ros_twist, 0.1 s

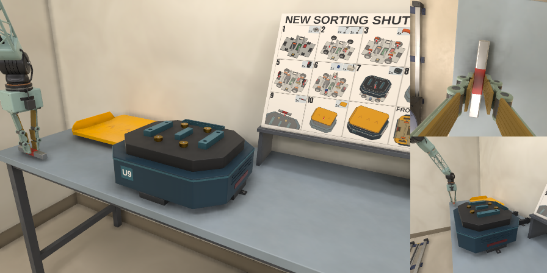R 693 638 46, 0 1 -100, 100 -3 0, 21. Base. Camera 52 -495 510, 84 42 -34, 46 -89 3

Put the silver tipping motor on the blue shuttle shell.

twist: {linear: {x: 0.066, y: -0.136, z: 0.172}, angular: {x: 0.00, y: 0.00, z: 0.00}}
gripper: {position: 0.010}
cmd_vel: {linear: {x: 0.000, y: 0.000}, angular: {z: 0.00}}
